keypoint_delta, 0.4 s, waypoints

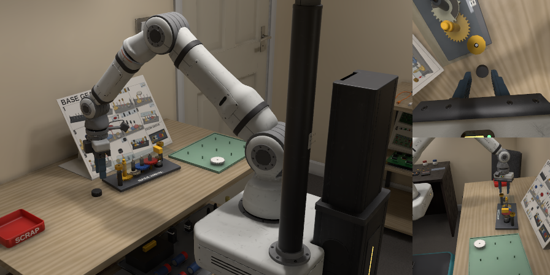R -342 674 1377, -1 100 0, 45 0 -89, 38. Base. Camera 1511, 0 37 93, 100 0 0

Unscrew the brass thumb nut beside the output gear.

R543441524541501505460501496 B500500500
